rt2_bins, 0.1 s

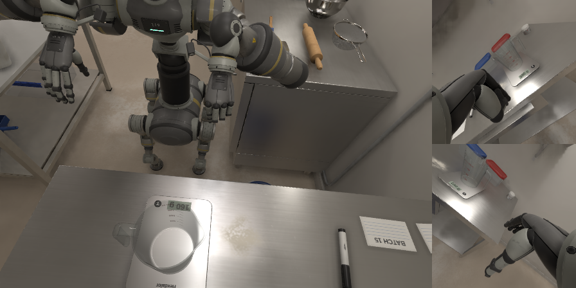R 587 -114 1103, 0 0 -100, 100 0 0, 81, tips 13 -10 103, 18 89 104, 3 90 105, -11 90 102, -24 88 86. L 623 216 1071, 10 0 -100, -100 0 -10, 0, tips 17 -37 67, 15 -39 104, 5 -36 62, -8 -34 56, -19 -32 50. Camera 1008 218 1488, -60 3 -80, -6 99 8

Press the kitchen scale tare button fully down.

0 128 128 128 128 128 128 0 128 128 128 128 128 128 128 128 128 128 128 128 128 128 128 143 118 122 128 124 128 255 128 128 128 128 128 128 128 128 128 128 128 128 128 128 128
